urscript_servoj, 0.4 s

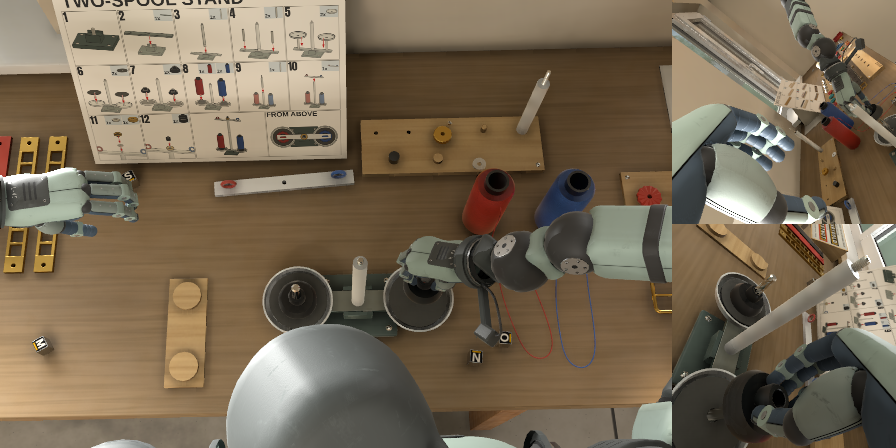R joints 95 48 52 127 21 19 -94, 367 -90 911, 0 0 -100, 43 91 0, 18, tips 12 24 105, 18 53 105, 4 55 105, -10 48 102. L joints 62 91 128 112 51 -52 -122, 383 283 1136, 9 -41 -91, -18 89 -42, 45, tips 13 -11 105, 18 -68 106, 3 -68 106, -10 -69 102. Torso joints 824. Base. Camera 77 30 1935, 35 0 -94, -3 -100 -1
servoj([1.6528, 0.8341, 0.9140, 2.2091, 0.3620, 0.3229, -1.6414]) # right
rq_move(199) # right
set_thumb([0.012, 0.024, 0.105]) # right
set_index([0.018, 0.053, 0.105]) # right
set_middle([0.004, 0.055, 0.105]) # right
set_ring([-0.010, 0.048, 0.102]) # right
servoj([1.0892, 1.5949, 2.2323, 1.9468, 0.8852, -0.9004, -2.1340]) # left
rq_move(113) # left
set_thumb([0.013, -0.011, 0.105]) # left
set_index([0.018, -0.068, 0.106]) # left
set_middle([0.003, -0.068, 0.106]) # left
set_ring([-0.010, -0.069, 0.102]) # left
set_torso([0.824])
set_base([0.000, 0.000, 0.0000])

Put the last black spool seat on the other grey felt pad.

servoj([1.6320, 0.8280, 0.9062, 2.1927, 0.3404, 0.3268, -1.6619]) # right
rq_move(245) # right
set_thumb([0.012, 0.031, 0.103]) # right
set_index([0.017, 0.049, 0.104]) # right
set_middle([0.003, 0.051, 0.104]) # right
set_ring([-0.010, 0.049, 0.102]) # right
rq_move(111) # left
set_thumb([0.013, -0.010, 0.105]) # left
set_base([0.000, 0.000, 0.0001])
